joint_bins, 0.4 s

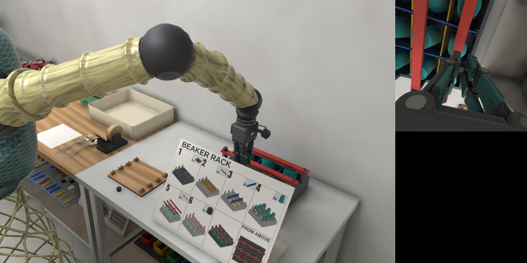R joints 129 48 22 95 -62 -55 -81, 752 -469 180, 0 1 -100, -97 -23 0, 13. Torso joints 775. Camera -37 -1252 926, 52 69 -50, 81 -59 2

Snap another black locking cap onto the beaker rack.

116 138 133 89 137 115 89 1 129
